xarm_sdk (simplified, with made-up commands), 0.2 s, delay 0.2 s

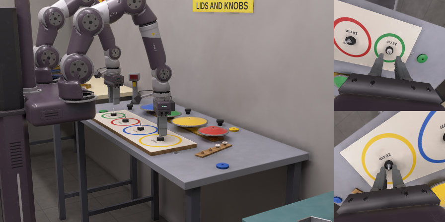R 356 -258 49, 0 0 -100, 32 95 0, 19. L 363 187 84, 0 1 -100, -6 100 1, 33. Base. Camera -447 -1621 512, 50 83 -24, 86 -52 -1
right.set_servo_cartesian([355.9, -258.1, 49.2, -179.8, 0.3, 161.4])
right.set_gripper_position(175)
left.set_servo_cartesian([363.4, 186.9, 84.0, 179.7, 0.1, -176.7])
left.set_gripper_position(299)
base.move(0.0, 0.0, 0.0)

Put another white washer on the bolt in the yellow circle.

right.set_servo_cartesian([358.0, -260.1, 62.4, -179.8, 0.2, 161.7])
left.set_servo_cartesian([363.4, 186.8, 83.8, 179.7, 0.1, -176.7])
